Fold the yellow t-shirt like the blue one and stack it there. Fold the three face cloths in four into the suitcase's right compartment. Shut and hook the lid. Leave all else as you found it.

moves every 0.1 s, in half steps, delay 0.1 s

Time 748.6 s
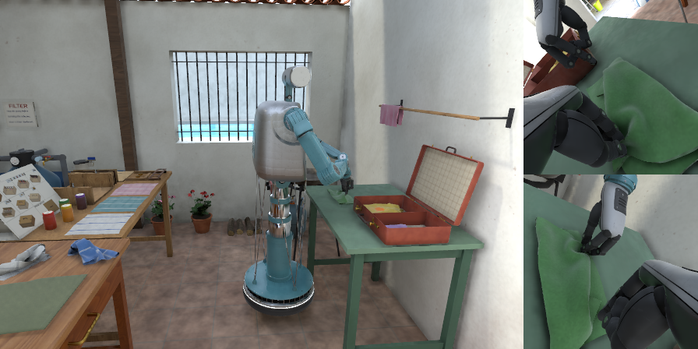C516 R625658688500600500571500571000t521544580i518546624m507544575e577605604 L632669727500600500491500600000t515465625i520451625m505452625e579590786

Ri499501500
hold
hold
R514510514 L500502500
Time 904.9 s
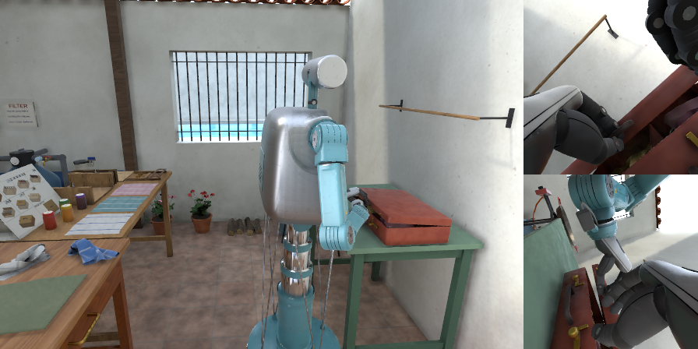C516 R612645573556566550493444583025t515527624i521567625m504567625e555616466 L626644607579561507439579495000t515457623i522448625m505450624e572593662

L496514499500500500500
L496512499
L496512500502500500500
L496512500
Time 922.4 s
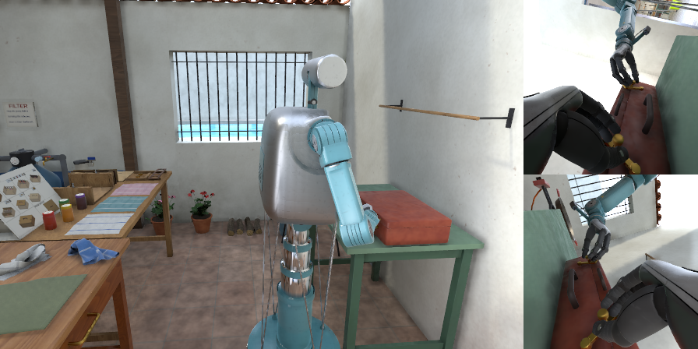C516 R625652577556566550494443582018t515530625i521564626m504563625e572614471 L620652636563566460493557582018t515470624i521436625m504437625e564568681

R502508504 L504506498502500500500m500500501
L504504500m500499501
L504502500i500502500
hold
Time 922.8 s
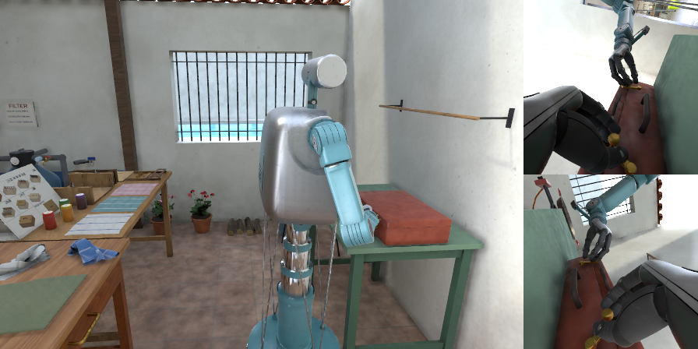C516 R625653578556566550494443582018t515530625i521564626m504563625e572614471 L620654636563566460494556583018t515470624i521436625m504437625e564569680

hold
Rt500503500i500497500m500499501 Lt500499500m499500501
Rt500506500i500494500m500496501 Lt500496501i500501500m500504501
Rt500506500i500494500m500495500 Lt500496500
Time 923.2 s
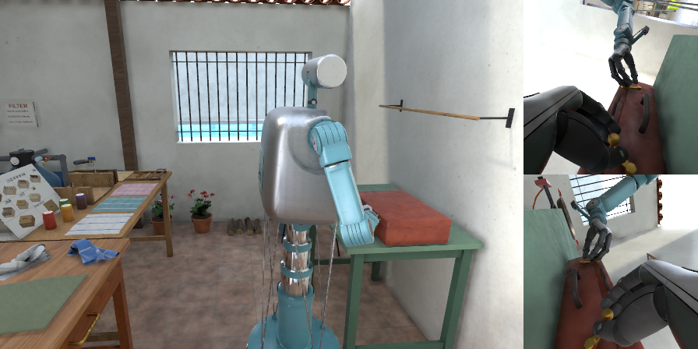C516 R625653578556566550494444582016t515532625i521562626m504563626e572614471 L620654636563566460494556583017t515469624i521436626m504438625e564569680

Rt500506499i500499499m500494499 Lt500495500m500499500
Rt500506499m500499499 Lt500494500
Rt500503499i500495499m500498499 Lt500495500m500499500
Rt500506498i500491498m500497498 Lt500495500
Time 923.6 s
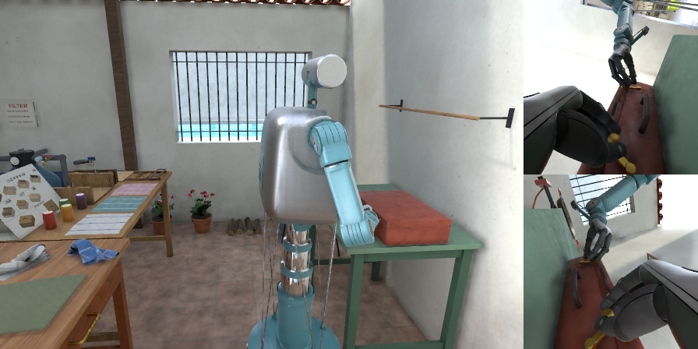C516 R625653578556566550494444582008t515537625i521561625m504560626e573614472 L620654636563566460494556583011t515463625i521436626m505438625e564569680

Rt500507498i500490498m500496499 Lt500498499i500502499
Ri499493498m500496499 Lt500496499i500505499m500501500
Rt501507498 Lt501492497i500507498m500503499
hold
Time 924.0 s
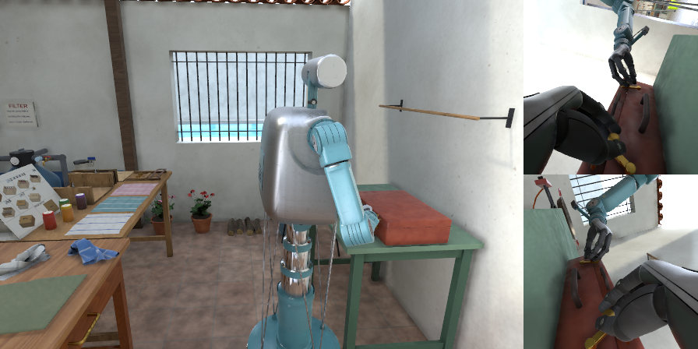C516 R625653578556566550494444582006t515537624i521557626m504559625e573614471 L620654636563566460494556583009t515461625i521437626m505438625e564569680

hold
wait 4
L502500504
R500498496500500498500 L501498506
R501496492 L501496510
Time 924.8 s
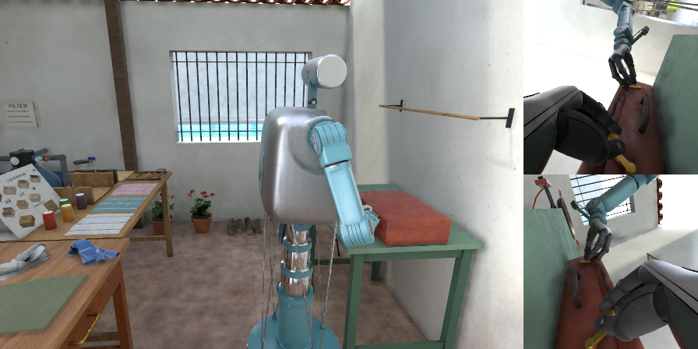C516 R625653578556566550493444582006t515537624i521557626m504559625e572614471 L620654636563566460494556583007t515461624i522438625m505438625e565569680

R501496490 L499494512
R501496490 L500496514500498500500
R501496492 L499496512
R499496492 L499498512
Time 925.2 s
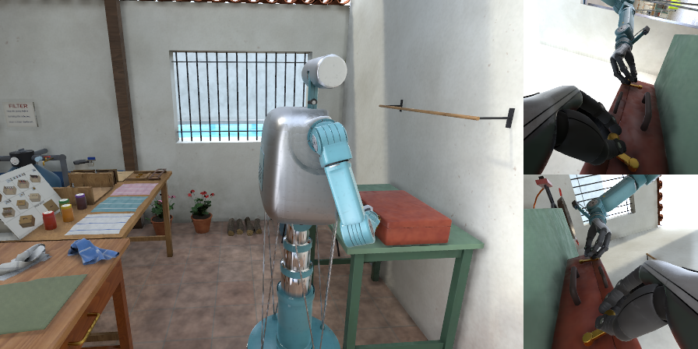C516 R625653576557566550493444583004t516538624i521556625m504558625e572614470 L620653638564566460493556582007t516461624i522438625m505439625e564569680

R501496490t500508497i500497499 L501498512
R501498490 L499498510t499494498i499504499
R501498492 L499498508t498495498i499502499
R501496490t498506498m500496498 L499498508t498494498i499503499
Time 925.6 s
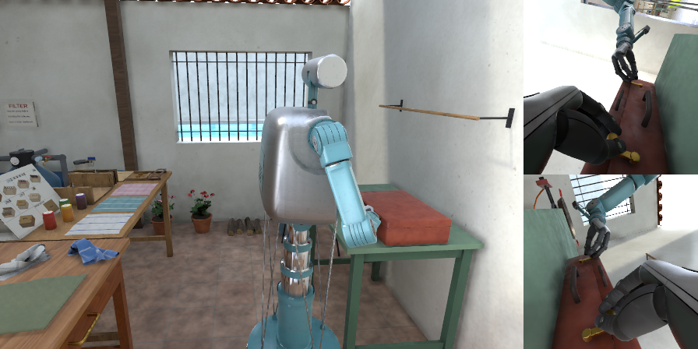C516 R625653574556566550493444582003t517539624i521556625m504558625e573613468 L620653640564566460493556583006t517461624i521439625m505439625e563568681

R501496488 L499498508i500504499
R503498490 L499498508t498494498i500505499m500503499
R500498500500500500500 L500500498i500506498
R500498502 Li499507498
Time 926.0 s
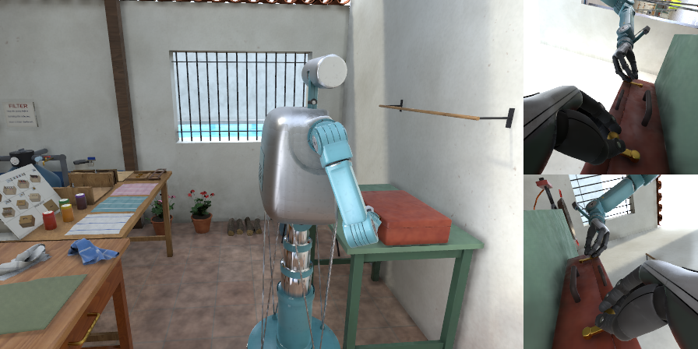C516 R625653574556566550493444582005t517539624i521558626m504560626e573612467 L620653641564566460493556583007t516460624i522437626m505437625e564569681

Lm500504498
L500498500
hold
Rt497506498m501494497
R500500500
hold
hold
hold
R500500500
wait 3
Rt498505498i500497499m500495498 Lt499495498i500504499
Rt499502500i500499500m500498500 Lt500498500i500501500m500501500
Rt500499500i500501500m500501500 Lt500501500i500499500m500499500
Rt500499500m500501500 Lt500501500i500499500
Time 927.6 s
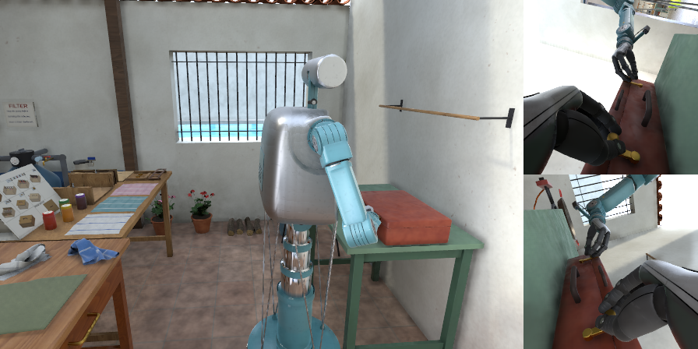C516 R625653574556566550493444582005t516538624i521556625m504560626e573612468 L620653640564566461493556583009t516462625i522438626m504438625e563568681

Rt500498500i500502500m500502500 Lt500502500i500498500m500498500
Rt500498500i500503500m500502500 L500500500t500502500i500498500m500497500
Rt500495500i500506500m500505500 Lt500506500i500495500m500495500
Rt500490500i500511500m500508500 Lt500511500i500493500m500493500
Rt499491500i500508500m500505500 Li500496500m500496500
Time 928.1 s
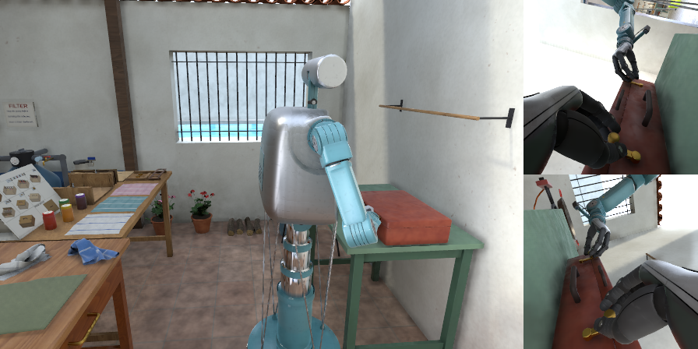C516 R625653574556566550493444582014t516533624i521562625m504564626e573612468 L620652640564566461493556583018t515466624i522433626m504433625e563568681

Li499500500m500499500
Lm500501500
Li500501500
Rt500499500
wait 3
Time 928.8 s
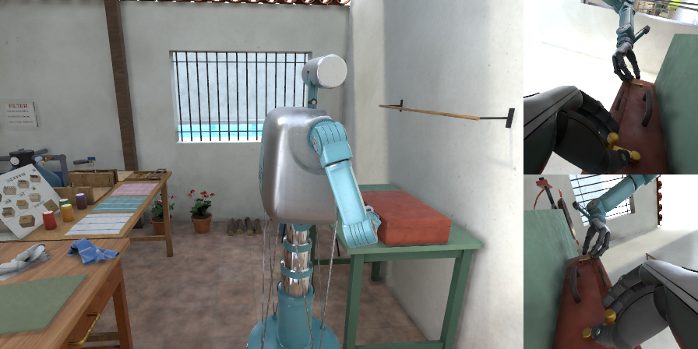C516 R625653574556566550493444582027t515525624i521568625m504568626e573612467 L620653640564566460493556583028t515474624i521432626m504431625e563568681

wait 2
R493490493 L493492505
R488480485 L485484510
R484476484 L481480512
R482480484 L479480511498502500500
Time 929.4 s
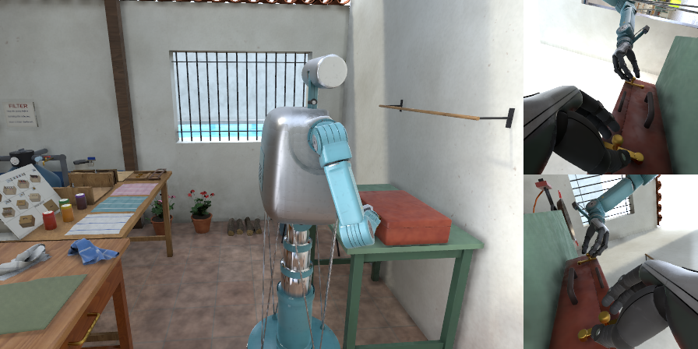C516 R623650572556566550493444582027t515525624i521568625m504568626e570613466 L618650642564566461493556583028t515474624i521432626m504431625e562567682

R478484487 L475484509
R472486487 L471486508
R468486488 L466486506
R468486488 L466486506
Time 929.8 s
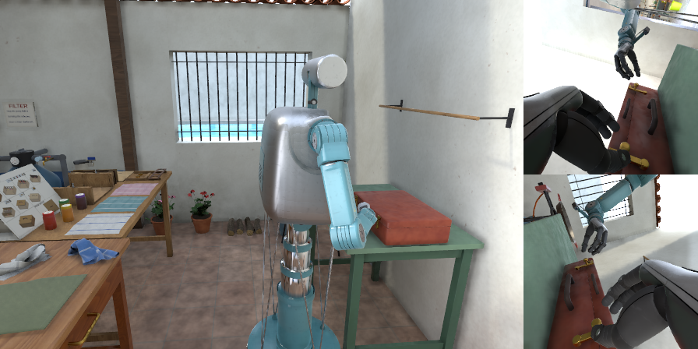C516 R618647569556566550493444582027t515525624i521568625m504568626e563614463 L613647644563566460494556582028t515474624i521432626m504431625e557563684

R468488488 L466488506
R470488488 L468488504
R469488490 L466488504
R470488490 L468488506
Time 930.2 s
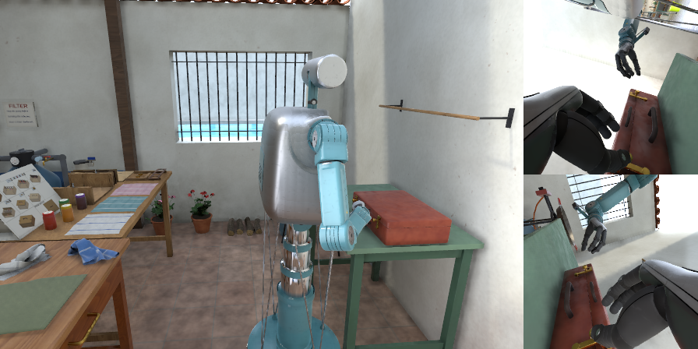C516 R612644567556566550493444582027t515525624i521568625m504568626e554614461 L605644645563566460494556582028t515474624i521432626m504431625e552560686

R483492494 L480492504
R494496499 L494498501
R500500500
hold
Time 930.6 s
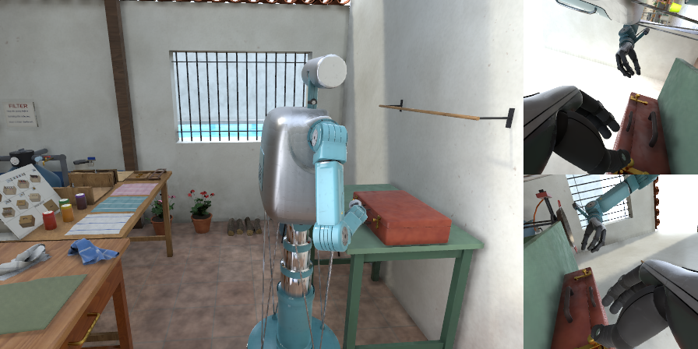C516 R608643566556566550493444582027t515525624i521568625m504568626e549613460 L602643646563566459494557582028t515474624i521432626m504431625e548558686

hold
hold
R495490493t500494500i500506500m500506499 L494490503t500506500i500495500m500495501
R492478487t500489500i500511500m500511499 L489478505t500512500i500489500m500489501
R490472483t500485500i500515500m500515500e480492486 L485472506t500516500i500485500m500485500
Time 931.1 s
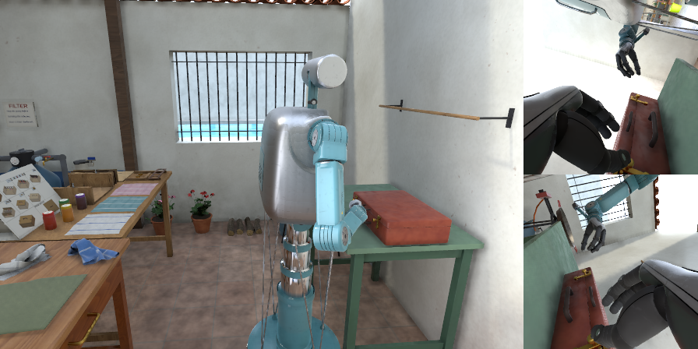C516 R608642565556566550493444582030t515524624i521570625m504569625e549613460 L602642646563566459494557582030t515475624i521430626m504430625e548557687

R490474481t500483500i500517500m500517500e482492484 L485472506t500517500i500483500m500484500
R492474481t500484500i500515500m500516500e482490484 L487474506t500516500i500485500m500485500
R490474483i500510500e482490486 L487474506m500490500
R490474483e482490486 L487472508
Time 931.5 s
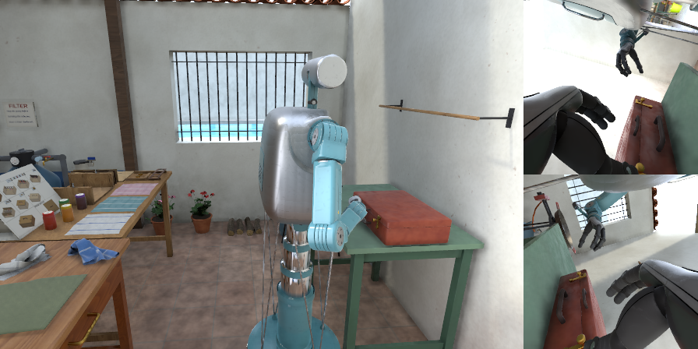C516 R606636562556566550493444582070t515505625i521590625m504590625e545611457 L599636647563566460494556582070t515495625i521410626m504411626e541553688

R490474483e484492486 L487472506
R490474483e484490486 L487474506502500500500e476478499
R490472483e484490486 L487474506e484474500
R490474483e484488486 L485474506500500500500e490472499
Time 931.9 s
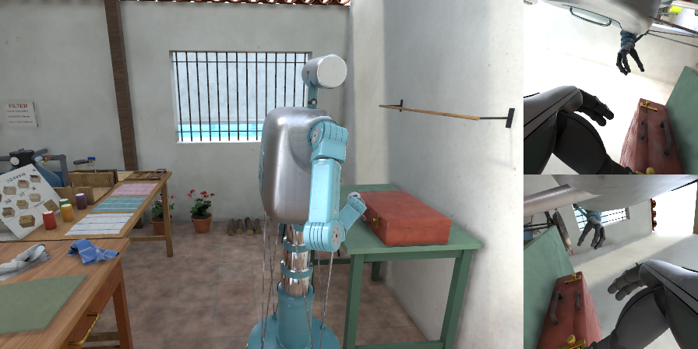C516 R604630558556566550493444582080t515499624i521594625m504594625e541609454 L596631649564566460494556583080t515501625i521406626m504406626e535549688

R492474483e486488486 L487472506e490472499
R490474483e486488486 L487472506e490472499
R492476483e488488485 L487474506e492474497
R495484489e493492491 L492484503
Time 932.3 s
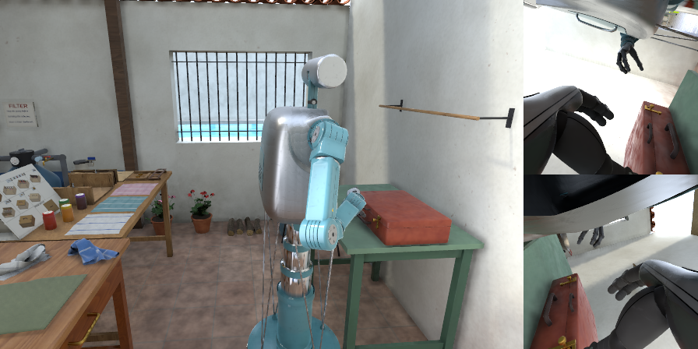C516 R601625554556566550493444582080t515499624i521594625m504594625e538607451 L593625650564566460493556583080t515501625i521406626m504406626e533542687

Re498498496
hold
hold
hold
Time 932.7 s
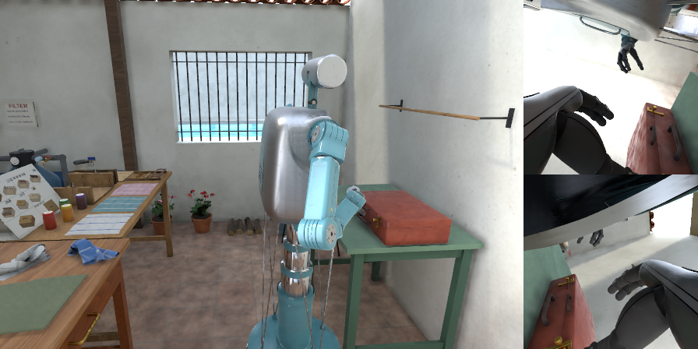C516 R601623553556566550493444582080t515499624i521594625m504594625e537606450 L592623650564566460494556583080t515501625i521406626m504406626e532540687

hold
hold
hold
hold
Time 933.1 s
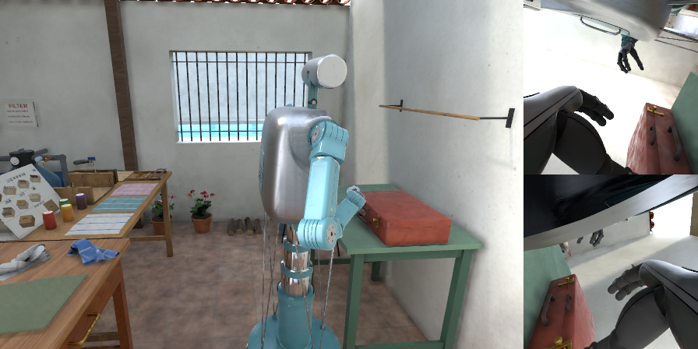C516 R601623553556566550493444582080t515499624i521594625m504594625e537606450 L592623650564566460494556583080t515501625i521406626m504406626e532540687

hold
hold
hold
hold
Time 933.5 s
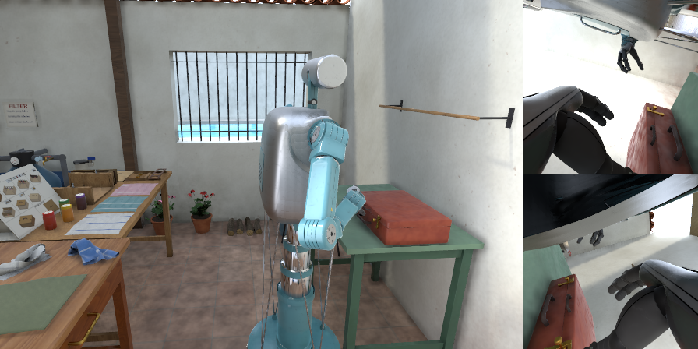C516 R601623553556566550493444582080t515499624i521594625m504594625e537606450 L592623650564566460494556583080t515501625i521406626m504406626e532541687

done
